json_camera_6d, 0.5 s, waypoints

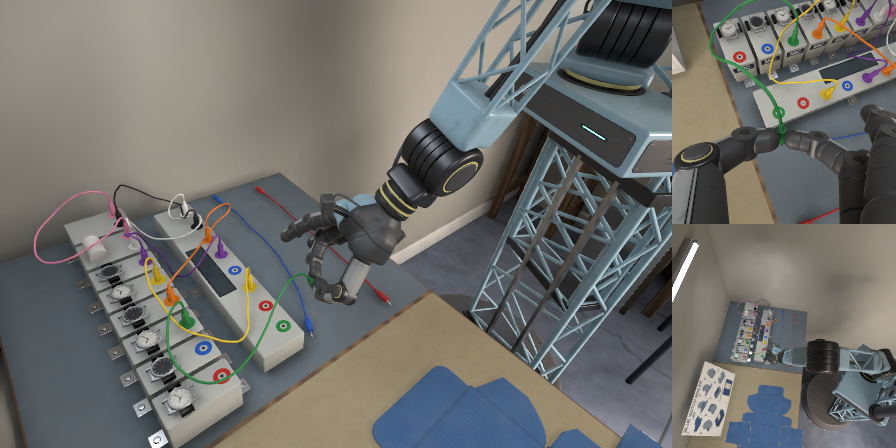R -35 92 639, -64 66 39, -26 -66 70, 4, tips 0 -17 159, 30 97 175, 0 10 161, -30 105 172. Base. Camera 612, 9 -79 -61
{"arm": {"position": [-0.035, 0.092, 0.639], "rotation": [-0.726, -0.348, -0.593, -0.255, -0.665, 0.702], "gripper": 0.004, "thumb": [0.000, -0.017, 0.159], "index": [0.030, 0.097, 0.175], "middle": [0.000, 0.010, 0.161], "ring": [-0.030, 0.105, 0.172]}, "base": [0.000, 0.000, 0.000]}

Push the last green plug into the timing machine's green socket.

{"arm": {"position": [-0.076, 0.124, 0.660], "rotation": [-0.423, -0.663, -0.618, -0.226, -0.583, 0.781], "gripper": 0.000, "thumb": [0.000, 0.003, 0.146], "index": [0.030, 0.098, 0.175], "middle": [0.000, -0.020, 0.138], "ring": [-0.030, 0.110, 0.169]}, "base": [0.000, 0.000, 0.000]}
